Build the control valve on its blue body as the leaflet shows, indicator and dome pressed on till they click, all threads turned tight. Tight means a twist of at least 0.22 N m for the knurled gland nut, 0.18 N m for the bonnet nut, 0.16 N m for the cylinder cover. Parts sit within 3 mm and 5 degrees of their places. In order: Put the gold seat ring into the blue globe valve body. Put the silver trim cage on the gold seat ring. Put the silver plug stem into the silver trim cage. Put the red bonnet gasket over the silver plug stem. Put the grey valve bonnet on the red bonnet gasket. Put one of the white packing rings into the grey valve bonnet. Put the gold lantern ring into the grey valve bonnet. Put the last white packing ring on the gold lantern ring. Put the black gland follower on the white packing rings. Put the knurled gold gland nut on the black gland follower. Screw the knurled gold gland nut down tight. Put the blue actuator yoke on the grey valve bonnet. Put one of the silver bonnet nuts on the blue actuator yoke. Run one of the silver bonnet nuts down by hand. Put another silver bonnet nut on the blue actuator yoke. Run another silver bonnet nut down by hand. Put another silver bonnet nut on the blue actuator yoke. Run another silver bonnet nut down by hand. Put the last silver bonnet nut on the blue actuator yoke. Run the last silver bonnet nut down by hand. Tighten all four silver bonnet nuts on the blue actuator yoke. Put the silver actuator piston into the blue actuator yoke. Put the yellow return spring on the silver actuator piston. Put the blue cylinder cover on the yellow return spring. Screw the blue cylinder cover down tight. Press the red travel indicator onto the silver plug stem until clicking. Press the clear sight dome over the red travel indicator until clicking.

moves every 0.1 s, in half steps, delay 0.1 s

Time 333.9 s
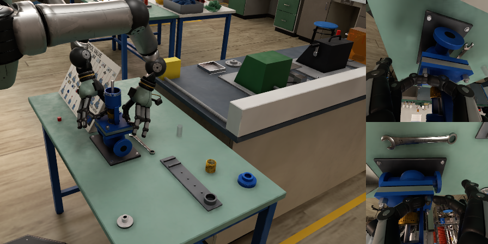C531 R459664523461586468563500422013t500488627i523578645m500518631r477577645e467557485 L435662526535586463572500569000t500508626i523422645m500498627r477421645e366567605

R496504496500504500500
R496504496500516500500 Li500501500
R496506494500528500500
R496506494500534500500
R496506494500534500500
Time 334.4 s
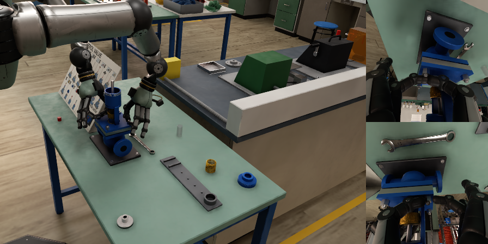C531 R459664523458587472554500416013t500488627i523578645m500518631r477577645e471557481 L435662526535586463572500569000t500508626i523423645m500498627r477422645e366567605

R496506494500522500500
hold
Rt500523482m500468474
R494508496
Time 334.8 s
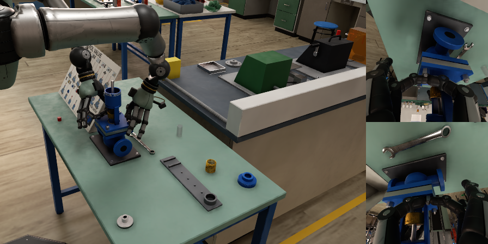C531 R459664523454587480541500409007t500488628i523578645m500513628r477577645e475559475 L435662526535586463572500569000t500508626i523423645m500498627r477422645e366567605

R498498498500500500500 L498498500500500500500
hold
Lm500531470
Rm500467472
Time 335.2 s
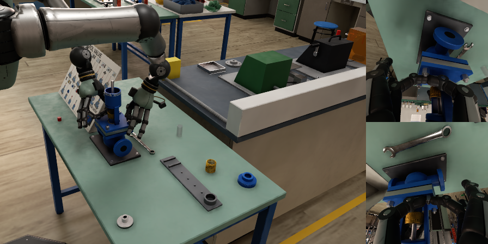C531 R459664524454587480542501409007t500489628i523578645m500513629r477577645e475559475 L435662526535586463572500569000t500507626i523423645m500497628r477422645e366567605

R498498498500500500500 L498498498t500479483
hold
Lm500530470
Lt500480483
Rt500522482m500468473 Lt500481483m500529470
